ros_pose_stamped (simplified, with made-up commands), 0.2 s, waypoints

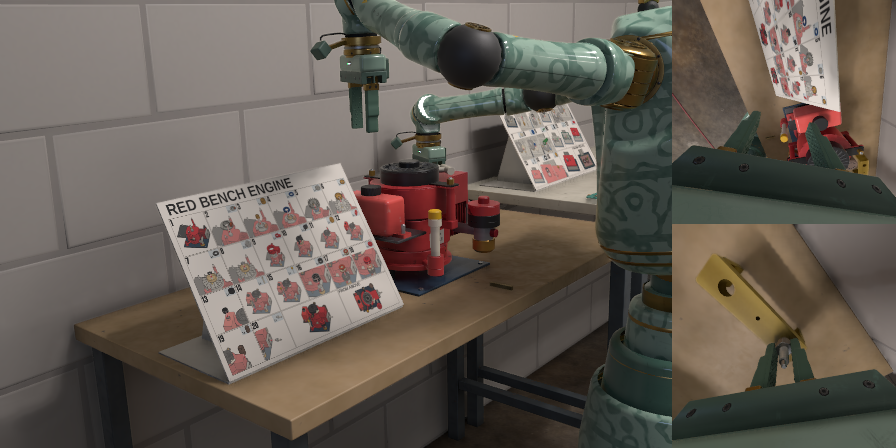R 652 -212 857, 0 0 -100, 77 -64 0, 20. L 470 403 1111, 0 0 -100, 79 -61 0, 64. Base. Camera -236 1563 1263, 54 -81 -24, -84 -55 -5
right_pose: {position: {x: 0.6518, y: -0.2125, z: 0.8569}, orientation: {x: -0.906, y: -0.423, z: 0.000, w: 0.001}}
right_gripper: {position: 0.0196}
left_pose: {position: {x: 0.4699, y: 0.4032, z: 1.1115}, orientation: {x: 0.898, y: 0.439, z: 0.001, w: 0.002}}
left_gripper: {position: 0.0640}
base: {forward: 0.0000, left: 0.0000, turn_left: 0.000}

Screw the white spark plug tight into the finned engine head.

right_pose: {position: {x: 0.6514, y: -0.2119, z: 0.8684}, orientation: {x: -0.906, y: -0.423, z: -0.002, w: 0.003}}
right_gripper: {position: 0.0000}
left_pose: {position: {x: 0.4698, y: 0.4034, z: 1.1114}, orientation: {x: 0.898, y: 0.439, z: 0.001, w: 0.002}}
base: {forward: -0.0001, left: 0.0001, turn_left: 0.000}
